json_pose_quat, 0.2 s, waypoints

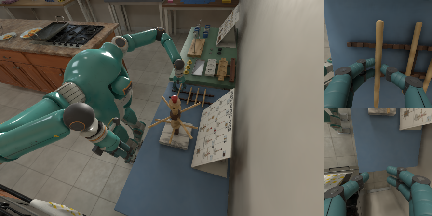R 367 -400 380, 18 1 -98, 98 0 18, 34, tips 0 -26 146, 12 25 146, -12 25 147. L 411 294 58, 0 -1 -100, 100 0 0, 7, tips 0 12 145, 12 -12 146, -12 -12 147. Base. Camera 624 -547 902, -27 58 -77, 95 30 -10
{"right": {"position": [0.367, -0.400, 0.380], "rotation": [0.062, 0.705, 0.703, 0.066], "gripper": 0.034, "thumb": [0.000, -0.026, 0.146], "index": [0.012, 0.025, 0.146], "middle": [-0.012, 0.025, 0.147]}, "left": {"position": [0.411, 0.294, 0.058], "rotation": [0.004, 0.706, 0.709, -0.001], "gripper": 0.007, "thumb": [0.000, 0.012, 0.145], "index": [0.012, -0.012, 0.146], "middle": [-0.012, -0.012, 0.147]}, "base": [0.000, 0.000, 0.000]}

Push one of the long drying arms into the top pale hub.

{"right": {"position": [0.368, -0.401, 0.379], "gripper": 0.033, "index": [0.012, 0.024, 0.146], "middle": [-0.012, 0.024, 0.147]}, "left": {"position": [0.418, 0.261, 0.102], "rotation": [0.002, 0.706, 0.708, -0.007], "gripper": 0.000, "thumb": [0.000, 0.002, 0.141], "index": [0.012, -0.004, 0.143], "middle": [-0.012, -0.003, 0.144]}}
